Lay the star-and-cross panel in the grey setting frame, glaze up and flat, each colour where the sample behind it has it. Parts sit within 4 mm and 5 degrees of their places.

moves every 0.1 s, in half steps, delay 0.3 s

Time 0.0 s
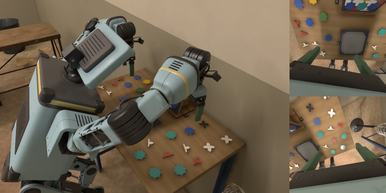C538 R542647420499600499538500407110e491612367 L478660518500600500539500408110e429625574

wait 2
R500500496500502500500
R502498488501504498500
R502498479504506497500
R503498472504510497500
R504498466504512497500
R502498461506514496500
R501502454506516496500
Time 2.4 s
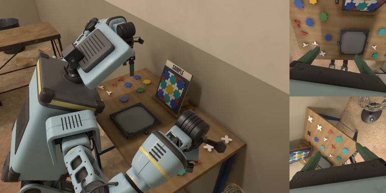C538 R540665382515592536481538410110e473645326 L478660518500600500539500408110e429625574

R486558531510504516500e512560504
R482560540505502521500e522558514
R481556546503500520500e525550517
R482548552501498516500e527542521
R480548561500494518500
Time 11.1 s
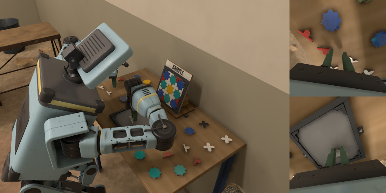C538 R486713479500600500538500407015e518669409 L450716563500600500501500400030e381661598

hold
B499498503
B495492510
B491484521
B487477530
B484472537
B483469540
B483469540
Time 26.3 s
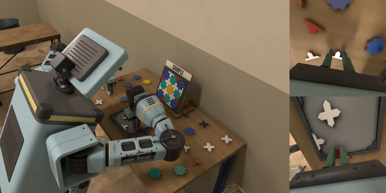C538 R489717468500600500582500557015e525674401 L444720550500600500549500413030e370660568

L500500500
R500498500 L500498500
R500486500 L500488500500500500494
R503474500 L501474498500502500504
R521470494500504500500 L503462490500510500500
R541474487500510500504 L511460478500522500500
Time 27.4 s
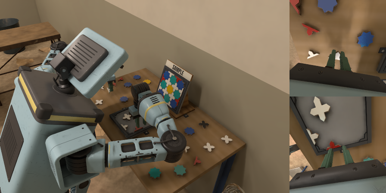C538 R497712466501600500586500552030e526671396 L447713545500600500534500406015e374657568

R600500473500518500500 L539500418498562499500e576490483
R597500474500518500500 L538500420498562499500
R597500474501518498500 L538500422500562500500
R598500472501518498500 L538502422500562500500
R598500472498518499500 L538502422500562500500
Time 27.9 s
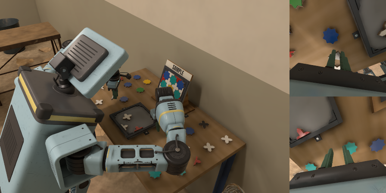C538 R523712458500600500593501537030e528670382 L457712524500600500479500402015e392654565

R595500472498518499500 L532506433498554499500e561498470
R597500474501518498500 L527508445498546499500
R597502474501518498500 L519506461500534500500
R594504474500518497500 L512506476500520500500
R582510479498518499500 L505504488498510499500
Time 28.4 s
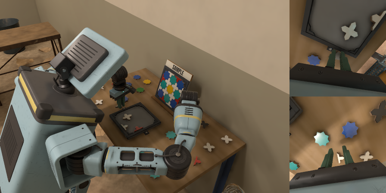C538 R550712451499600499598501520030e528670378 L467713503500600500429500429015e413654557

R565514484500516500500
R546514488501512498500
R528512492500508497500e501496508
R513508497
hold
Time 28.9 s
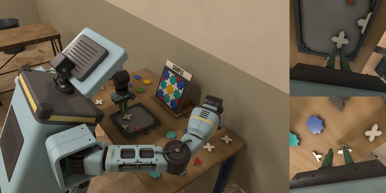C538 R573714444499600500600501504030e528669383 L470714497500600500418500443015e418655554

hold
R500500500500502500500
R500500500
hold
hold
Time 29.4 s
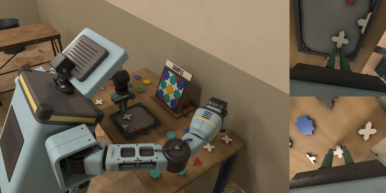C538 R577716443500600500600500500030e528669384 L470714497500600500418500443015e418655554

hold
R500512503 L502504501
R500522503 L503510500
R502526501 L503518500
R502522501 L500522500
R500516500 L500516500
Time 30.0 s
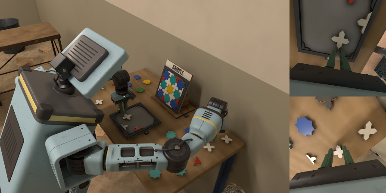C538 R577717443500600500600500499030e528669384 L470714497500600500418500443015e418655554

R500508500 L500510500500498500500
L500504500
hold
hold
R500500500500500500480 L500500500500500500511
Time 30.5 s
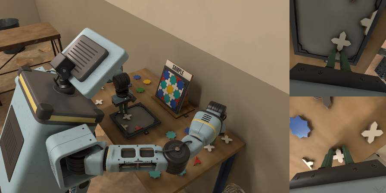C538 R577722444500600500600500499030e528671385 L470718497500600500418500443015e419657554

hold
hold
hold
R500492500 L500492500
R500480500500500500495 L500480500
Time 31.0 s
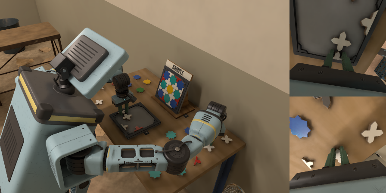C538 R577722444500600500600500499015e528672385 L470719497500600500418500442026e419657554

R492466504500504500504 L494472511500506500500
R477456509500510500500 L481472529500516500500
R455462517500518500500 L469480550500524500504e450488529
R430476528500524500500 L461490566500532500500e432496535
R411490536500526503500 L455498577500536500500e420506538
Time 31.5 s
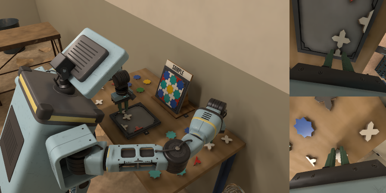C538 R576716444500600500600500497015e528670385 L469714499500600500416500445026e418656555

R403498539500528503500 L448500585502538501500e413510537
R399500541499528502500 L446500588502540501500e406512532
R397502540499528502500e499506507 L447500586500538500500e407510525
R397500540502528501500e500500513 L449500587500538500500e409508519
R400500539502528501500 L449500587502538501500
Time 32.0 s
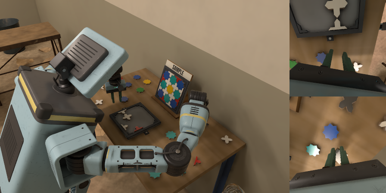C538 R555712453501600500596499474015e528669381 L457712519500600500403500475030e398656564

R399500541500528503500 L449500587502538501500
R398502543500528503500 L449500587500540500500
R399500541499528502500 L447500586500538500500
R397500540499528502500 L447502586500538500500
R399500538499528502500e491498555 L454508578503538500500e438504490
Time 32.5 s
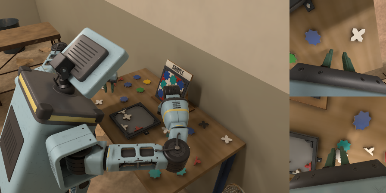C538 R527712463500600500586500449015e528671386 L443712542500600500401500511030e373659568

R400502539502528501500 L461514566503538500500
R410504537502528501500 L472514550500534500500
R421508530499528502500 L480514533500524500500
R441508524499524502500 L490510518502514501500
R459506515500518500500 L496504507
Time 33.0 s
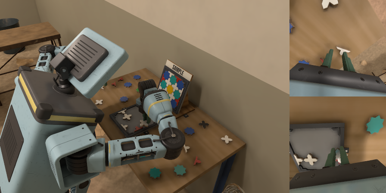C538 R500712474500600500570500429015e525671401 L430714563500600500410500545030e355662566

R478506508502510501500
R492504504
R499500502
hold
hold
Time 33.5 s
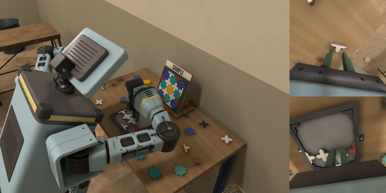C538 R488714479500600500557500418015e522673411 L428716567499600500415499553030e352663566

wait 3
R503506500 L501512498
R504514498 L500522497498502499500
R503520500 L500524497
R500520500 L500522500500500500500
R500516500 L500516500
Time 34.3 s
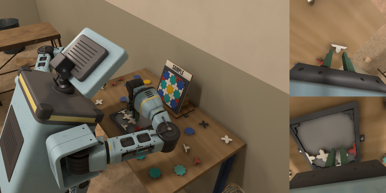C538 R488715479500600500557500418015e522674411 L429717566500600500415500553030e352663566

R500510500500500500511 L500508500500500500481
L500504500
R500500500
hold
R500498500 L500498500
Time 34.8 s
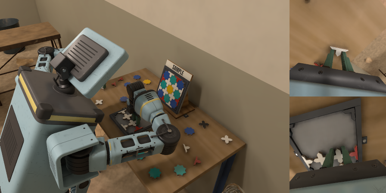C538 R488719479500600500557500418026e522676410 L429722566500600500415500553017e352664566

R500486500 L500488500500500500495
R503474497500502500500 L500474500500498500504
R517470486500508500500e508478484 L505464494500488500500
R535474470498516499504e516468462 L513460487500478500500
R557484453500522500500e521474437 L530468473500466500500
R568494442500526500500 L543480460500454500500
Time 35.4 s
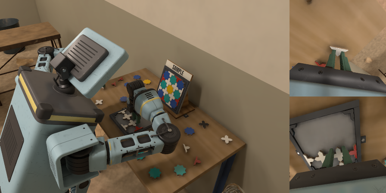C538 R488716479500600500557500418026e522675410 L429719566500600500415500553015e352664566

R577500434500530500500 L551490451500444500500
R582500432500530500500 L555496449500438500500e562484510
R582500432500530500500 L556500448500436500500
R583500431500530500500 L556500448500434500500
R583500431500530500500 L556500448498434499500
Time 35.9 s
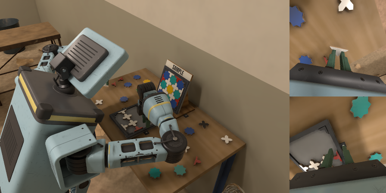C538 R504712466500600500538500408030e527670393 L437712558500600500402500519015e361661568

R582500432498530499500 L556500448498436499500
R581500430498530499500e492492431 L556500448500436500500e572488492
R583500431500528500500e490490437 L556500448500436500500e571486489
R583500431500528500500e487494440 L556500448500434500500e571488486
R582500432500530500500 L556500448498436499500e569492482
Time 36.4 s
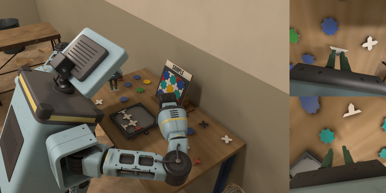C538 R526712447500600500510500401030e527671371 L453712544500600500409500459015e380659568

R582502432498530499500 L556500448498436499500e569492479
R579504433498530499500 L556500448500434500500
R568510442500528500500 L555500449500436500500
R555516452500528500500 L555500446498436499500
R538516467498522499500 L556500448498434499500
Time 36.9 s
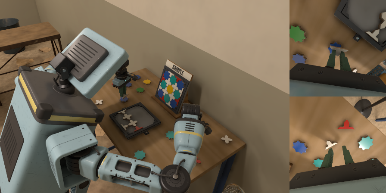C538 R551712426500600500480500402030e523669354 L470712528500600500454500411015e403655562

R525510479500514497500 L556500448500434500500e566492461
R512506492501508498500 L556502448500436500500e566490458
L553504448500438500500e558492457
L547506456500442500500e549498463
L539506465500452497500e538500467
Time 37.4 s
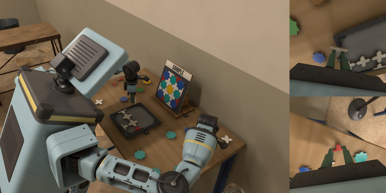C538 R562715417500600500462500408030e522670351 L483712515500600500507500400015e418654554

L526506475498466499500
R500498500 L516504484500478500500
L509504492500488500500
hold
hold
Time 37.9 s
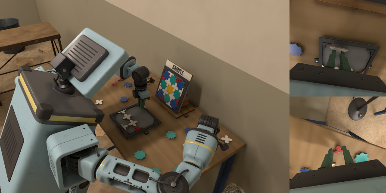C538 R562716417500600500460500408030e522671351 L495713504500600500553500415015e430654545

hold
hold
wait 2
R498512499 L499506502
R498524499500498500500 L499512502
R498526499 L499518502
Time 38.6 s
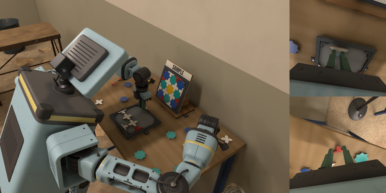C538 R562716417500600500460500408030e522671351 L496714503500600500557500418015e431654544

R500520500 L500520500
R500514500 L500518500
R500510500 L500510500
hold
L500500500
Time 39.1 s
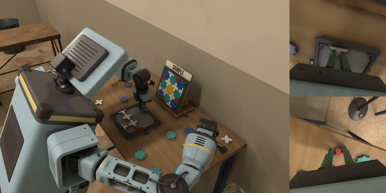C538 R562721416500600500461500408030e522672350 L496718504500600500557500418015e431656544

R500500500500500500481 L500500500500500500511
hold
hold
hold
R500498500 L500498500
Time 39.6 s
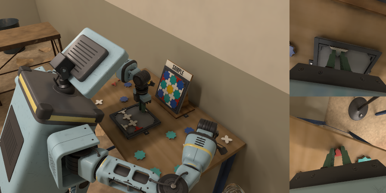C538 R562722416500600500461500408016e522673350 L496719504500600500557500418022e431657544

R500486500500500500495 L500486500
R499472502500498500504 L500474503500502500500
R488460508500494500500 L491472521500508500500
R473458520500488500500e505480509 L481476542500516500504e472484524
R452468536499482502500 L473486564500524500500e458490535
R432484548499478502500 L466494579500528500500e449500543
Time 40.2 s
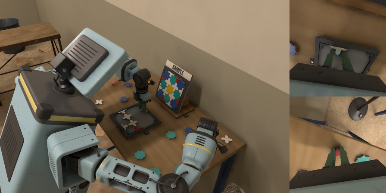C538 R562719416500600500462500408015e522672350 L496716504500600500556500417026e431655544

R419496555500476500500 L462500590500530500500e442506545
R415498559500476500500 L461500592500532500500e436506543
R415498559500476500500 L459500593500532500500e438504537
R415500559500476503500 L461500595502530501500
R414502561500476503500 L460500596502530501500
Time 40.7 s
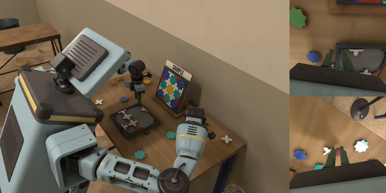C538 R547712427500600500478500402015e523669354 L488712522500600500537500407030e418654554

R414502561500476500500 L459500593500530500500
R415500559500476500500 L459500593500530500500
R415500559500476500500 L461500595500532500500e449500518
R415500559502476501500e505496576 L461500595501532498500
R414500561500476503500 L461500595503532500500
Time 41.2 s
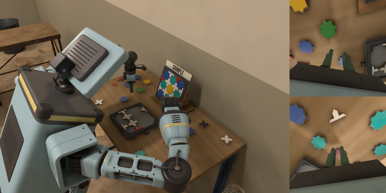C538 R524712443500600500501500400015e527670367 L477712547500600500508500400030e402656563

R415498559499476502500 L459502593502530501500
R415500559500476500500 L462504590500530500500
R415500559502476501500 L466510579500530500500
R415500559502476501500 L472516562500530500500
R415500559500476500500e475494591 L482516544503524500500
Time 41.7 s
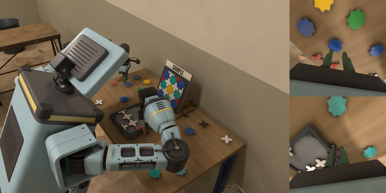C538 R501712459500600499523499403015e527671388 L466712573500600500479500402030e390658566

R416502558500476500500e468492593 L489512530503516500500
R427504551502476501500e469498575 L494506513e497498500
R440508541502478501500
R459506528502484501500 L501498498500500500500
R473508517500488500500
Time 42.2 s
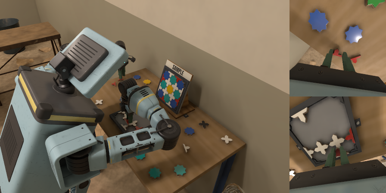C538 R475712477500600499547499412015e520670417 L459716589500600500456500410030e385660567

R487504510
hold
hold
hold
hold
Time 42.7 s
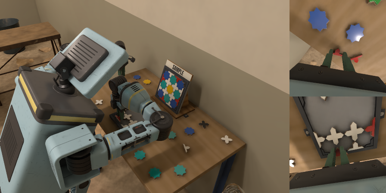C538 R467714483500600499557500418015e516671424 L459716589500600500456500410030e386660567

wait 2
R500506500 L503510500500502500500
R500514500 L504522498500504500500
R500520500 L503526500
R500522500 L502522501
R500516500 L500514500
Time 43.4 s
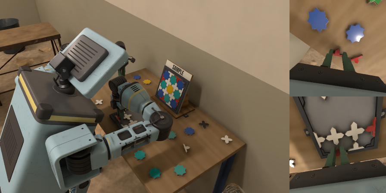C538 R467715483500600500557500418015e516671424 L460717589500600500455500411030e386660567

R500508500 L501508498
L500504500
L500502500
R500500500500500500511 L500500500500500500481
hold
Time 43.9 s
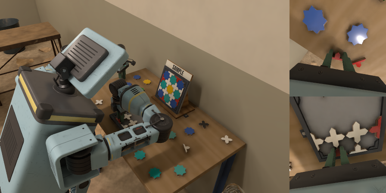C538 R467719483500600500557500418015e516674424 L460722589500600500454500411030e386662567

hold
hold
R500498500 L500498500
R500486500 L500486500500500500495
R503474497 L500472497500500500504
R511470480500502500500 L503460484500504500500
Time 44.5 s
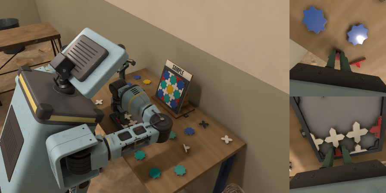C538 R467719483500600500557500418026e516674424 L460722589500600500454500411015e386662567

R520474460500504500540 L508456468500508500500
R533484441500506500540 L516466440500512500500e504478498
R540494427500506500535 L523484415500516500500
R546500416500506500500 L527494401500516500500
R548500413500506500500 L528500396499516502500
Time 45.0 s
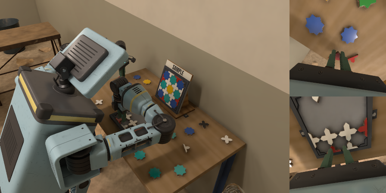C538 R470712477500600500555500417039e518671420 L461713584500600500451500413015e386660567

R550500411500506500500e524496395 L530500395499516502500
R548500410498508499500 L528500394500516500500e539492491
R548500410497508500500 L528500394498516499500e544488487
R548500410499506502500 L528500394498516499500e550490484
R548500410500506500500 L528500394499516502500
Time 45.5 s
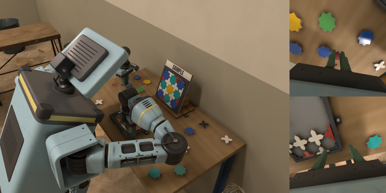C538 R483712454500600501550500413066e527671394 L469712556500600501438500421015e392658566

R550500411498508499500 L528498394500516500500
R550500411498508499500 L530500395500516500500
R548500410500506500500 L527504398498516499500e562494468
R547502412500506500500 L524506411497516500500
R547504414498506499500 L519506427499516502500
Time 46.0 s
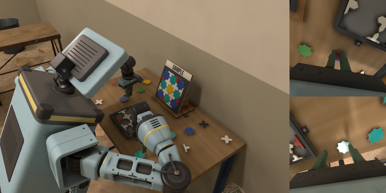C538 R496712429500600500544500410066e525671362 L476712527500600501427500432015e406656561

R543510426498506499500 L514508449500512500500
R534516440500508500500 L508508468498508499500
R522516458 L504504485
R513512475498504499500 L501500496500502500500
R507506488
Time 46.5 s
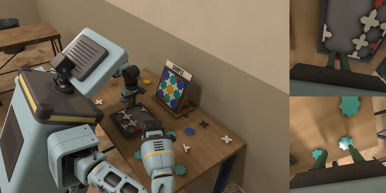C538 R508714407500600501539501408066e512669332 L482713507500600500419500442015e420656553

hold
hold
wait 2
R501510498 L502506501
R504522498500498500500 L503512500500498500500
R503522500 L501520498
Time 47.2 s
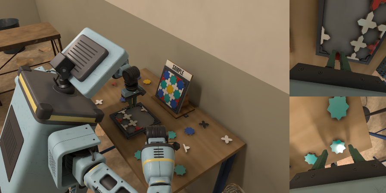C538 R511716402500600500536500407066e506668325 L482714506500600500418500443015e421656552

R500516500 L501522498
R500510500 L500516500
R500506500500500500481 L500508500500500500511
L500504500
hold
